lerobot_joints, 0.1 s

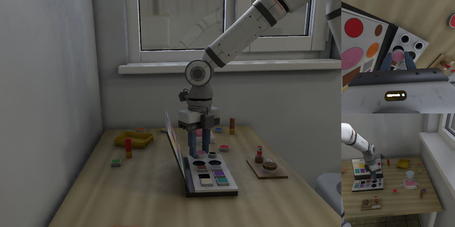R joints 8 17 116 0 48 44, 506 -63 62, 0 0 -100, -79 -61 0, 35. Torso joints 324. Base. Camera 507 719 377, 10 -96 -25, -100 -9 -2
{"j1.pos": 8.1, "j2.pos": 16.7, "j3.pos": 115.6, "j4.pos": 0.1, "j5.pos": 47.6, "j6.pos": 44.0, "grip.pos": 32, "t1.pos": 324.2, "forward.pos": 0.0, "left.pos": 0.0, "turn_left.pos": 0.0}

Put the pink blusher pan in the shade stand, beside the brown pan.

{"j1.pos": 8.1, "j2.pos": 17.3, "j3.pos": 116.0, "j4.pos": 0.1, "j5.pos": 46.6, "j6.pos": 44.4, "grip.pos": 28, "t1.pos": 324.2, "forward.pos": 0.0, "left.pos": 0.0, "turn_left.pos": 0.0}
